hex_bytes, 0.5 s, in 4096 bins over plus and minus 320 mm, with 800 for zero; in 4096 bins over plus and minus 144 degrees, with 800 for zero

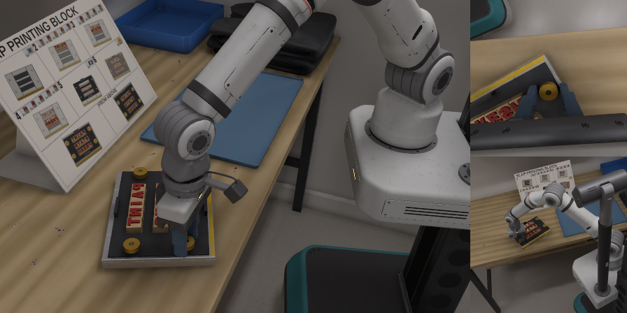R -54 611 591, 0 100 0, -33 0 -94, 34. Camera 655, 3 59 81, 100 -5 0

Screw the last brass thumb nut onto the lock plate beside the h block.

8007FE7FF8017FE483B08
